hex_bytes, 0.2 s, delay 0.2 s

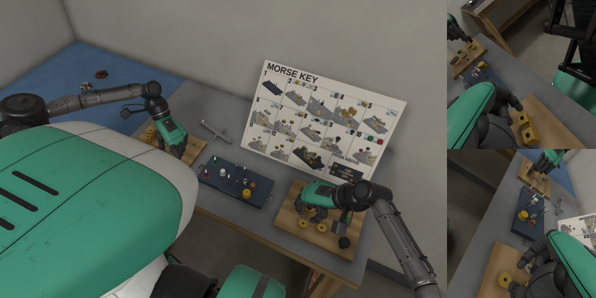R 230 772 417, 0 100 0, -77 0 64, 10, tips 16 29 124, 15 65 125, 6 43 74, -10 40 66, -21 39 59. L -165 804 640, -9 99 -9, -72 0 70, 36, tips 15 -12 125, 15 -82 126, 6 -44 74, -10 -40 66, -21 -39 59. Base. Camera 849, 0 77 64, 100 -1 0

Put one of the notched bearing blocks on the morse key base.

800800800800800800E3B800800800800800800800800800800800800800800800800800800800800800AEA7F87C88017FF83F800800800800800800800800800800800800800
